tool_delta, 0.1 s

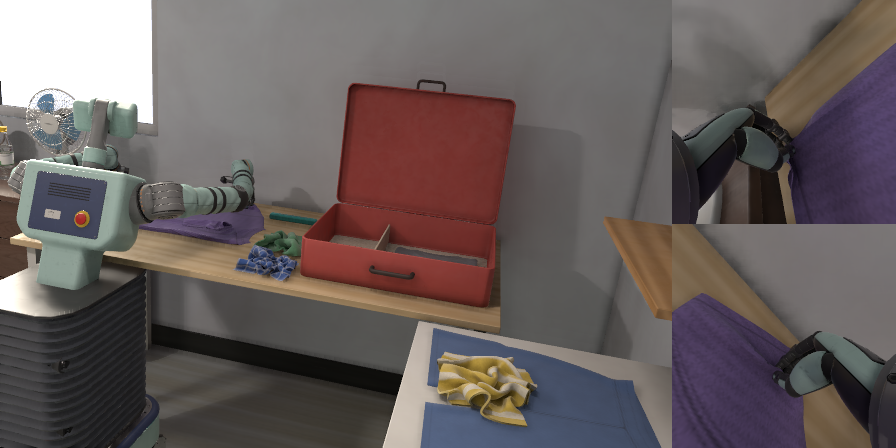R -300 735 2396, 0 100 0, 25 0 97, 0, tips 14 37 101, 17 49 104, 3 47 103. L -823 736 2449, 0 100 1, -8 1 -100, 0, tips 15 -39 100, 19 -50 104, 3 -48 103. Base. Camera 748, 2 31 95, 100 -8 0

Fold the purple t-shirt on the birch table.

R500498504501500500500t502517491i500483493m501495498 L501501503499500500500t501484492i498516494m500504499 B500500500
